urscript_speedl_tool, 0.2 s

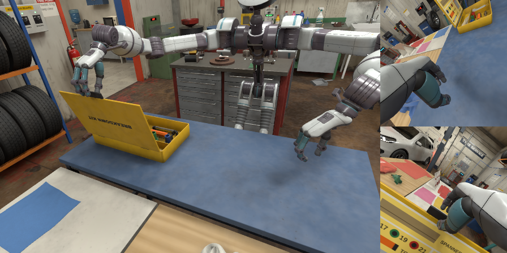R -413 302 833, -11 96 -27, -37 -29 -88, 34, tips 21 31 153, 30 85 155, 6 85 154. L 392 514 634, 0 100 -1, 98 0 19, 40, tips 21 -28 153, 30 -88 155, 6 -88 155. Base. Camera 668, -4 51 86, 100 7 0

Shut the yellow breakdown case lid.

speedl(in_tool([-0.003, -0.017, 0.031, -0.16, 0.03, -0.10]), a=5) # right
rq_move(182) # right
set_thumb([0.000, 0.000, 0.000]) # right
set_index([0.000, 0.000, 0.000]) # right
set_middle([0.000, 0.000, 0.000]) # right
speedl(in_tool([0.000, 0.000, 0.000, 0.00, 0.00, 0.00]), a=5) # left
rq_move(170) # left
set_thumb([0.000, 0.000, 0.000]) # left
set_index([0.000, 0.000, 0.000]) # left
set_middle([0.000, 0.000, 0.000]) # left
set_base([0.000, 0.000, 0.00])
